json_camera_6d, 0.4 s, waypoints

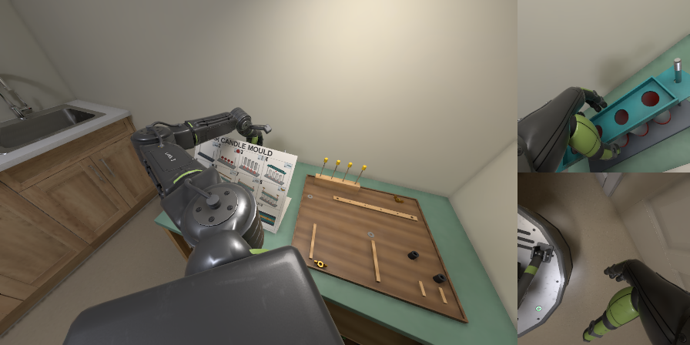R 196 985 383, -74 49 45, 67 61 43, 96, tips 15 -12 123, 21 106 124, 4 106 125, -13 107 122, -28 104 102. L -15 -106 818, 0 74 67, -39 61 -69, 68, tips 15 -5 124, 24 -88 126, 7 -88 126, -10 -40 63, -22 -40 57. Base. Head 73 42. Camera 1427, 0 -74 -67
{"right": {"position": [0.196, 0.985, 0.383], "rotation": [0.063, -0.624, 0.779, 0.667, 0.607, 0.432], "gripper": 0.096, "thumb": [0.015, -0.012, 0.123], "index": [0.021, 0.106, 0.124], "middle": [0.004, 0.106, 0.125], "ring": [-0.013, 0.107, 0.122], "little": [-0.028, 0.104, 0.102]}, "left": {"position": [-0.015, -0.106, 0.818], "rotation": [0.923, 0.260, -0.284, -0.385, 0.615, -0.688], "gripper": 0.068, "thumb": [0.015, -0.005, 0.124], "index": [0.024, -0.088, 0.126], "middle": [0.007, -0.088, 0.126], "ring": [-0.010, -0.040, 0.063], "little": [-0.022, -0.040, 0.057]}, "base": [0.000, 0.000, 0.000], "head": [1.273, 0.730]}

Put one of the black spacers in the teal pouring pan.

{"right": {"position": [0.196, 0.985, 0.383], "rotation": [0.063, -0.623, 0.780, 0.666, 0.608, 0.432], "gripper": 0.096, "thumb": [0.015, -0.012, 0.123], "index": [0.021, 0.106, 0.124], "middle": [0.004, 0.106, 0.125], "ring": [-0.013, 0.107, 0.122], "little": [-0.028, 0.104, 0.102]}, "left": {"position": [-0.015, -0.130, 0.797], "rotation": [0.923, 0.260, -0.284, -0.385, 0.615, -0.688], "gripper": 0.067, "thumb": [0.015, -0.006, 0.124], "index": [0.024, -0.088, 0.126], "middle": [0.007, -0.088, 0.126], "ring": [-0.010, -0.040, 0.065], "little": [-0.021, -0.039, 0.060]}, "base": [0.000, 0.000, 0.000], "head": [1.272, 0.730]}
